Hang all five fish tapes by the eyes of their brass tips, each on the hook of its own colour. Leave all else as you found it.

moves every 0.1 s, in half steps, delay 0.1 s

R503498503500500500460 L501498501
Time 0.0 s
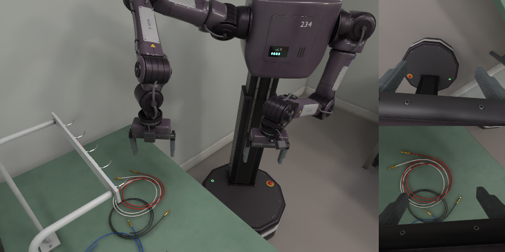C538 R474646398500600500600500493110e466539463 L568660404500600500400500506110e634636458

R501504510500496500460 L504498501
R499514521500490500460 L510498501
R496520521492480500500 L517500503
R497522509477470500460 L524500504
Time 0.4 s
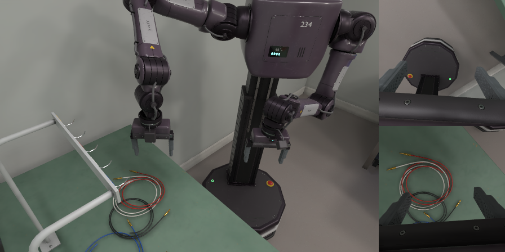C538 R474649401500600498600500502087e464542467 L570660404500600500400500506110e635636458

R499526499467462499460e481538565 L527498504
R496534493465454502460e493508547 L533498504
R487540490466450506463e499498530 L540500503
R472552497479446510500e496520510 L545500500
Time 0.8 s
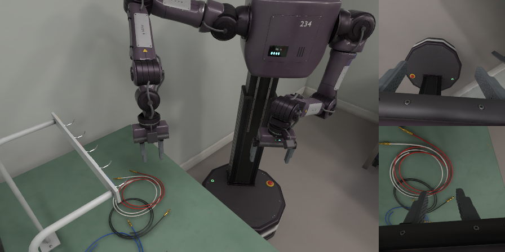C538 R472657399504596474594505534031e462546478 L576660404500600500400500506110e639637461

R459562502496440516500e489558500 L548500503
R459552507507450516500e487588504 L540500503
R465532513513468513500 L528500503
R473520519517476511500e503644528 L525498503
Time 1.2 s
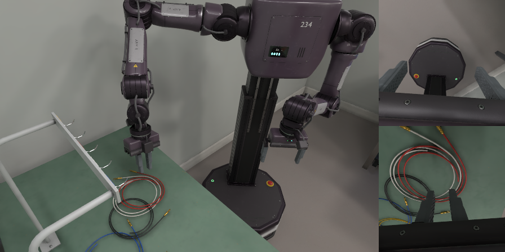C538 R464668399504597478575512565022e460563480 L585660404500600500400500506110e644638464

R479522524520476508500e514638511 L525498503
R486524520518470507500 L525500503
R475530531523460508500 L535500501
R466530540523454508500e507526473 L541500501e506504523
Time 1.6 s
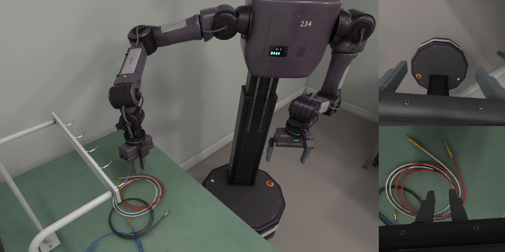C538 R458674405501600494556504582022e462583479 L591660404500600500400500507110e647638467

R468524544514456506500 L540500503e499504527
R473516544504464501500 L531498505e497502523
R486512537500476500500 L521498504e496500513
R494508523499486501500 L514498503e497500506
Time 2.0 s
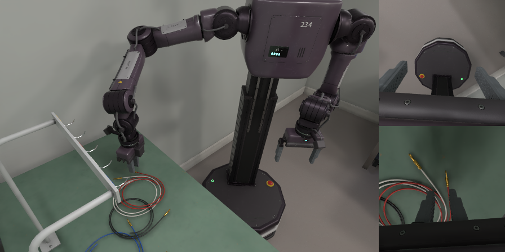C538 R452679413500600500532500595022e462580480 L597660404500600500400500507110e647639473

R499502510
hold
R501498501500500500500 L503500500
R503498503
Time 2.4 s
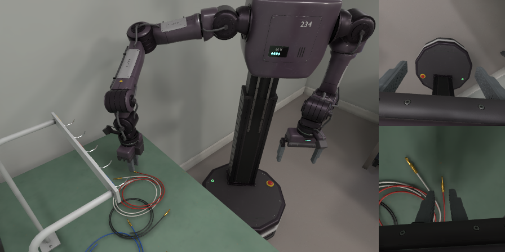C538 R452680414500600500529500596022e461578480 L598660404500600500400500506110e647639473

hold
hold
R501496504 L503498503
R503494506 L504498504
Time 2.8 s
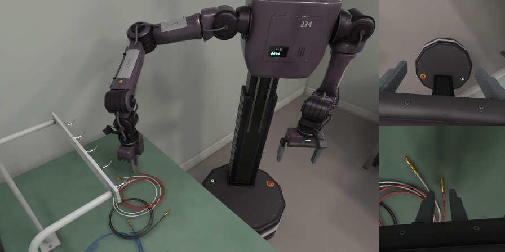C538 R452680415500600500529500596022e461578480 L598660404500600500400500506110e647639473

hold
hold
hold
R503516503500502500493
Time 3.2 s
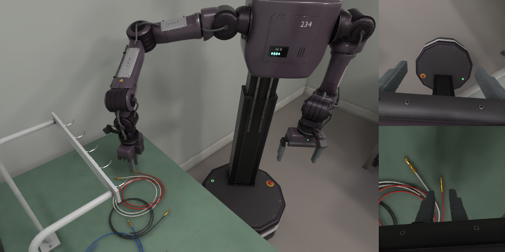C538 R452679415500600500529500596022e461577481 L598660405500600500400500506110e647639473

R503530503
R503528503
R501520504
R501516504
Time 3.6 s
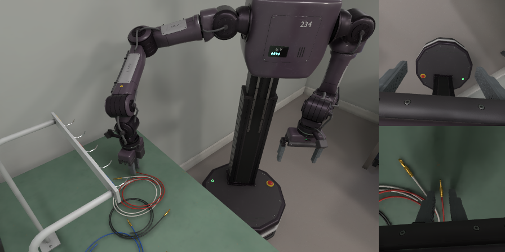C538 R452685415500600500530500595015e462582480 L598660405500600500400500506110e647639473

R503512503
R501504501
R501500501 L501500501
hold
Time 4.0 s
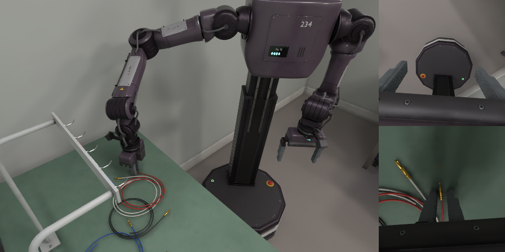C538 R452687415500600500530500595015e463584480 L598660405500600500400500506110e647639473

hold
R501500501500500500485
hold
R501498501
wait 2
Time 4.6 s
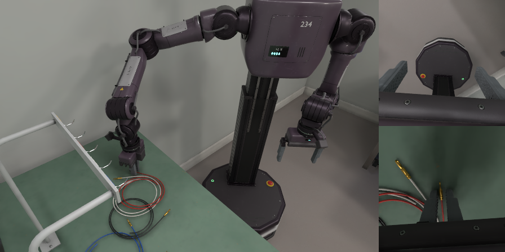C538 R452687415500600500530500595005e463584480 L598660405500600500400500506110e647639473

hold
R499496504
R482490507
R462484510
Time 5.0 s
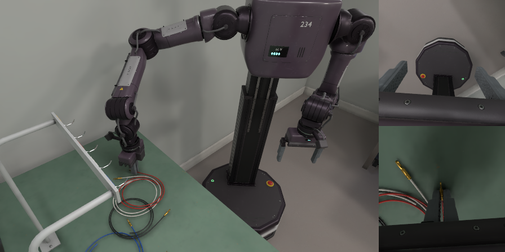C538 R450686415500600500530500595005e462583480 L598660405500600500400500506110e647639473

R448480513
R444478514
R446472514
R448464513
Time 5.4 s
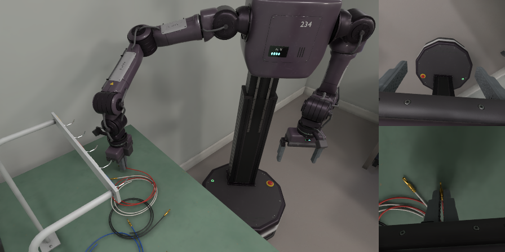C538 R438682418500600500530500595005e461579480 L598660405500600500400500506110e647639473

R453452513
R460442512
R470430510
R483424509
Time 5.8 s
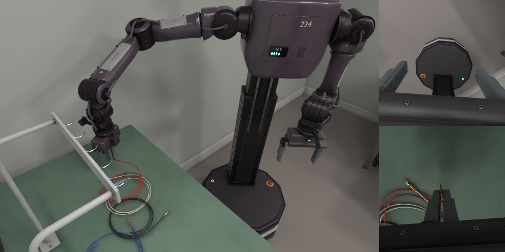C538 R429670420500600500530500595005e460572480 L598660405500600500400500506110e647639473

R494432506
R501448504
R504472504
hold
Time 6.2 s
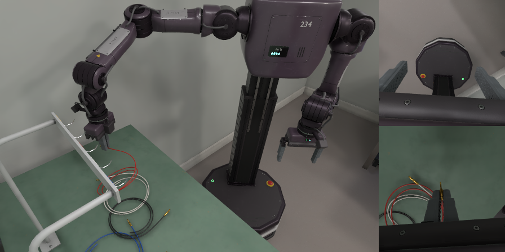C538 R427659420500600500530500595005e460563481 L598660405500600500400500506110e647639473

hold
hold
hold
R504496504
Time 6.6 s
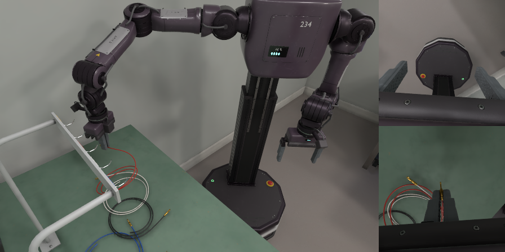C538 R427659420500600500530500595005e460563481 L598660405500600500400500506110e647639473

hold
R500474500497500503500
R494436492493500507500
R494404486490500510500
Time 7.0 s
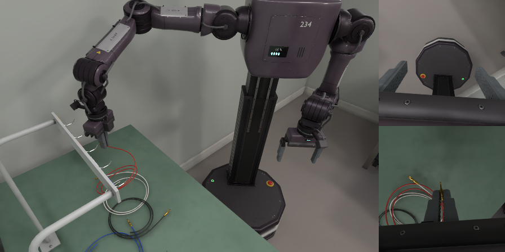C538 R426653419498600498530503595005e460555481 L598660404500600500400500506110e647639473

R494390483489500511500
R491386483489500511500
R490386482490500510500
R490394482492500511500
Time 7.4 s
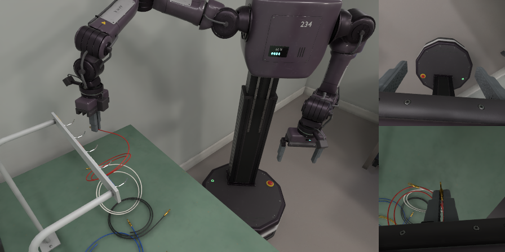C538 R424628414489599490529513595005e464540486 L598660405500600500400500506110e647639473

R491404483492500511500
R496418487493500507500
R497436492494500506500
R499460496496500504500
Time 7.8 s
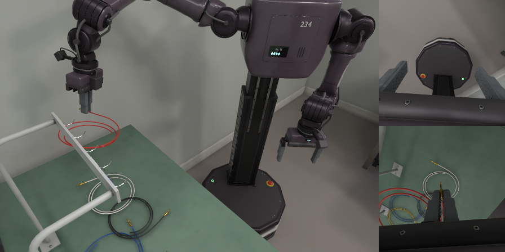C538 R422611411482597485529520594005e467533488 L598660405500600500400500506110e647639473

R501482499
hold
hold
hold
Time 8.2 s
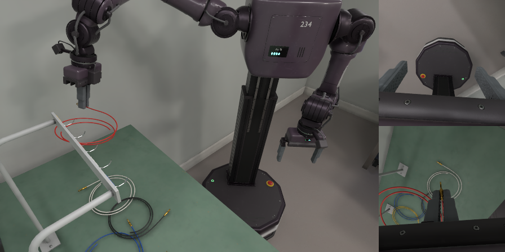C538 R422609410482597484528521594005e467532488 L598660405500600500400500506110e647639473

hold
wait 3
R508512483491506494500
R517526460483510486500
R525542438476516476500
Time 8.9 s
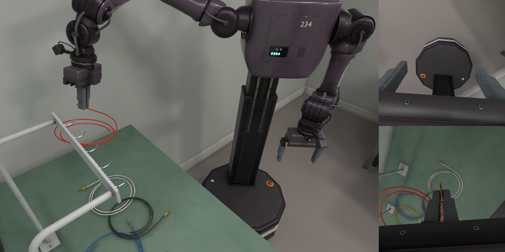C538 R423611408485597480532524592005e465536488 L598660405500600500400500506110e647639473

R531552421469520469500
R538556411464524462500
R543550408463526458500
R549546411463526455500
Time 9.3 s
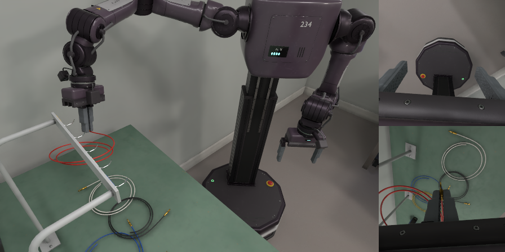C538 R430622389504591459553533578005e461553484 L598660404500600500400500506110e647639473

R552540411462524451500
R553534415462524448500
R553530421462524445500
R553520429460524441500
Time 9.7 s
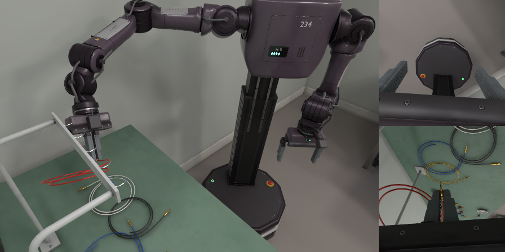C538 R440632369525570433578526557005e460563481 L598660405500600500400500506110e647639473

R552512436460522438500
R551502446459520439500
R549492453456518439500
R546482464453518439500
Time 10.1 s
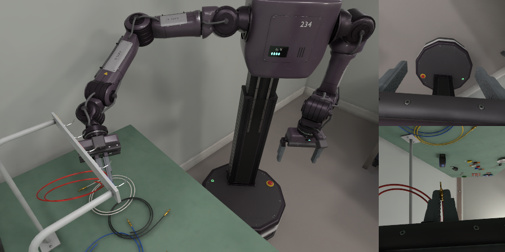C538 R451634355536532413592501539005e461577478 L598660405500600500400500506110e647639473

R541474473452518441500
R534462483449520444500
R528454489447524445500
R523446497445526448500
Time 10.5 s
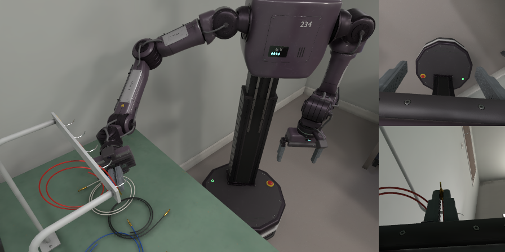C538 R459628349527483405591473531005e470601477 L598660405500600500400500506110e647639473

R516440504445528451500
R510438510446532452500
R506436514447536454500
R502438518450538454500
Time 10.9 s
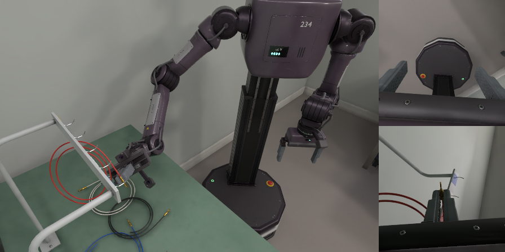C538 R462616349492443418583451526005e489622472 L598660405500600500400500506110e647639473

R499438518452540452500
R499440518453542451500
R501442516457540449500
R501446510463536446500
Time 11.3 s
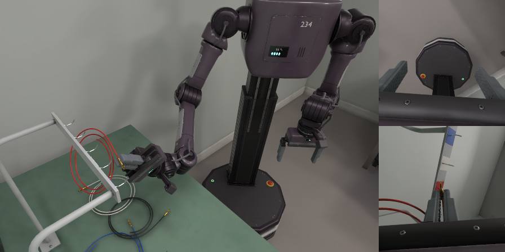C538 R461604353448430451569432524005e512631457 L598660405500600500400500506110e647639473

R503448506464532448500
R506450500470526456500e593468409
R506456494474518466500e582460423
R504464496477510477500e562460440
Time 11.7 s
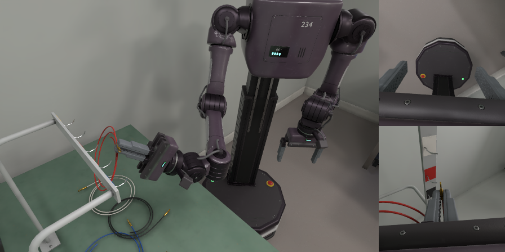C538 R462593353418446482548417530005e532626438 L598660404500600500400500506110e647639473

R504474499483506489500
R503484500491502494500
hold
hold
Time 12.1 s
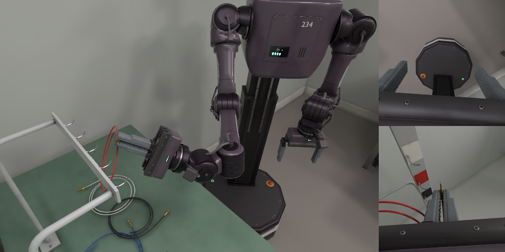C538 R462589352413452490542417537005e537622433 L598660405500600500400500506110e647639473

hold
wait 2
R500498503
R499498504
hold
